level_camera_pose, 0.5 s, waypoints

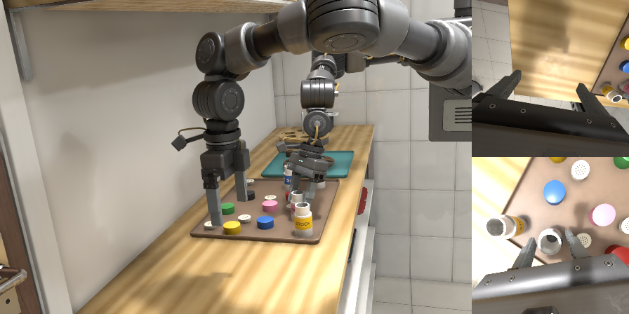R 124 446 1120, -30 94 -16, -45 0 89, 58. L -43 322 815, 0 100 0, 39 0 92, 110. Base. Camera 504, -3 27 96, 100 10 0
R531611530470594484455500589058 L489581454500600500539500592110 B500500500

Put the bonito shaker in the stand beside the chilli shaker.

R531610530469594484455500589033
